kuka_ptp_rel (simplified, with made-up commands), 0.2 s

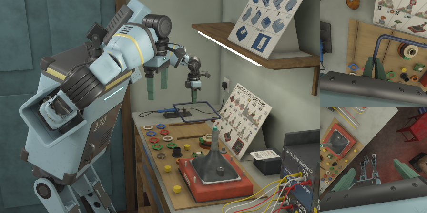R joints 147 37 -83 96 -56 113 -112, 403 -182 526, 0 0 -100, 0 -100 0, 110. L joints 44 111 -52 92 -70 63 16, 288 677 194, 0 1 -100, 53 -85 -1, 9. Torso joints 453. Base. Camera 844 -1352 926, -33 88 -34, 94 34 -2

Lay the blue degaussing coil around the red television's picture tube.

L: PTP_REL {A1 -0.67, A2 1.67, A3 5.88, A4 5.97, A5 -0.74, A6 2.80, A7 6.83}
L: GRIP(0.0)
